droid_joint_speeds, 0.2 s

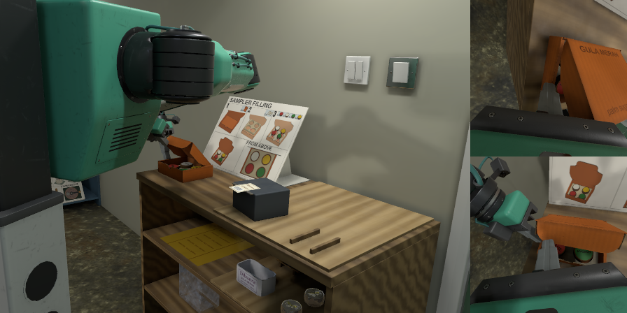R joints 88 -4 -108 89 -139 85 110, 624 133 922, 74 -8 -67, -11 -99 0, 0. L joints 56 23 -47 66 -105 98 3, 682 161 852, -20 -38 -90, -42 -80 43, 0. Torso joints 638. Base. Camera -553 -598 1216, 90 35 -24, 37 -93 3

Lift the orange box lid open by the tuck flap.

[0.02, -0.10, -0.01, 0.05, 0.06, 0.22, 0.23, 1.00, 0.00, 0.00, 0.00, 0.01, 0.00, 0.00, 0.01, 1.00, -0.003, 0.000, 0.000, 0.00]
